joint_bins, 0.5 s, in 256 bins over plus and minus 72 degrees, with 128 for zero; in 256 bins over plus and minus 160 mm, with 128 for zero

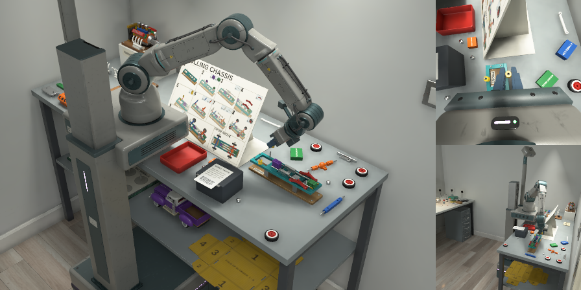R joints 60 56 -11 83 25 80 12, 304 -405 107, 5 63 -77, 100 -7 0, 12. Torso joints 580. Base. Camera -930 -1278 1134, 61 56 -57, 68 -74 0

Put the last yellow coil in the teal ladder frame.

129 130 128 127 126 128 125 19 128 128 128 128
